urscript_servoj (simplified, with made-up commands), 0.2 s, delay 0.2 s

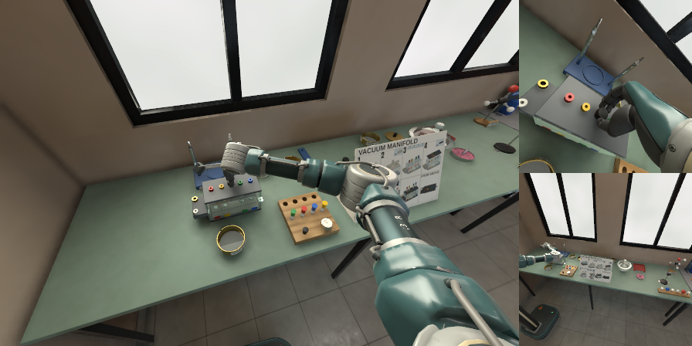R joints 69 28 -81 91 39 -70 64, 626 -14 161, 0 1 -100, 100 7 0, 17, tips 15 30 124, 24 63 125, 6 61 125, -10 43 56, -22 42 51. Torso joints 780. Base. Head -12 46. Camera 134 -19 703, 68 -14 -72, -21 -98 0
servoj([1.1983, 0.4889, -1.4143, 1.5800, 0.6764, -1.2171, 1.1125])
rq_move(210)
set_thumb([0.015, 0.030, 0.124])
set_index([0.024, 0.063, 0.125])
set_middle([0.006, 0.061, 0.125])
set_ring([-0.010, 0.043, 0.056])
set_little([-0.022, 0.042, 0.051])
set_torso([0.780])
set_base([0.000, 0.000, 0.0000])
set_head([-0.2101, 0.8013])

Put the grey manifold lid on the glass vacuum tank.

servoj([1.2003, 0.4904, -1.4126, 1.5811, 0.6794, -1.2198, 1.1103])
rq_move(197)
set_thumb([0.015, 0.027, 0.124])
set_index([0.024, 0.066, 0.126])
set_middle([0.006, 0.065, 0.125])
set_little([-0.021, 0.041, 0.051])
set_base([0.000, 0.000, -0.0001])
